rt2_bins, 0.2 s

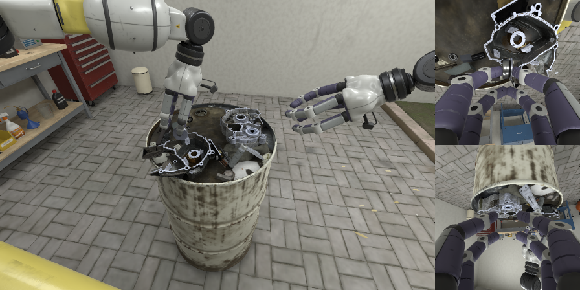R 802 -80 1065, 18 78 -60, -98 22 0, 45, tips 30 -35 234, 29 36 235, -29 35 235, -29 -35 234. L 683 354 1014, -21 26 -94, -95 -27 14, 16, tips 29 20 234, 29 -22 234, -29 -11 235, -29 8 236. Camera 152 24 1434, 73 22 -65, 28 -96 0

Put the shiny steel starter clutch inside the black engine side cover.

0 128 128 128 128 128 128 198 128 128 128 128 128 128 128 128 128 128 128 128 106 102 128 130 131 127 253 128 128 128 128 128 128 128 128 128 128 128 128
